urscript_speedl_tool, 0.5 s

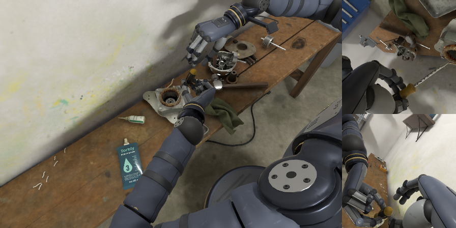R 66 497 488, -42 86 -28, -76 -51 -41, 32, tips 15 24 124, 24 71 125, 6 70 125, -10 41 66, -21 39 59. L 38 562 462, -34 5 94, -83 -49 -28, 16, tips 16 -31 125, 24 -62 126, 6 -62 125, -10 -41 61, -21 -40 55. Base. Camera 783, -3 85 53, 100 3 0

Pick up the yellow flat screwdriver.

speedl(in_tool([0.002, -0.001, 0.041, 0.04, -0.02, -0.01]), a=5) # right
rq_move(170) # right
set_thumb([0.000, 0.000, 0.000]) # right
set_index([0.000, 0.000, 0.000]) # right
set_middle([0.000, 0.000, 0.000]) # right
set_ring([0.000, 0.000, 0.000]) # right
set_little([0.000, 0.000, 0.000]) # right
speedl(in_tool([0.000, 0.000, 0.000, 0.00, 0.00, 0.00]), a=5) # left
rq_move(253) # left
set_thumb([0.000, 0.000, 0.000]) # left
set_index([0.000, 0.000, 0.000]) # left
set_middle([0.000, 0.000, 0.000]) # left
set_ring([0.000, 0.000, 0.000]) # left
set_little([0.000, 0.000, 0.000]) # left
set_base([0.000, 0.000, 0.000])
